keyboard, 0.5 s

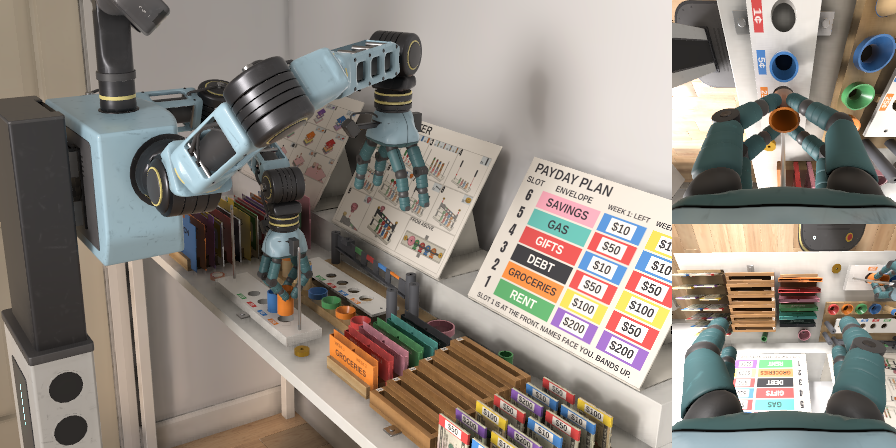R 89 421 1348, 0 100 0, -52 0 85, 112, tips 19 -66 131, 19 66 131, -19 66 131, -19 -66 131. L -100 707 1592, 0 100 1, 85 0 52, 4, tips 19 10 130, 19 -10 130, -19 -10 129, -19 10 130. Base. Camera 788, 0 34 94, 100 0 0

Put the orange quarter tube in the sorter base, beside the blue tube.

L> f6 x4
